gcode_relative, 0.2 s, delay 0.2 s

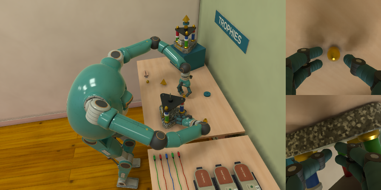R 470 -9 58, -56 72 -41, -83 -50 25, 4, tips 0 -11 146, 12 10 147, -12 10 147. L 530 250 33, -1 0 -100, 72 -70 -1, 33, tips 0 25 146, 12 -25 146, -12 -25 146. Base. Camera 422 -884 1056, -14 74 -66, 99 8 -11

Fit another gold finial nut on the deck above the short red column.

T1 G91 G1 X0.0 Y0.0 Z0.0 A0.0 B0.0 C0.0 S3.9
T2 G91 G1 X0.0 Y-0.2 Z-1.0 A0.0 B-0.2 C0.0 S20.1
T2 M100 (thumb) 0.0 -2.8 0.0
T2 M100 (index) 0.0 2.1 0.0
T2 M100 (middle) 0.0 2.1 0.0
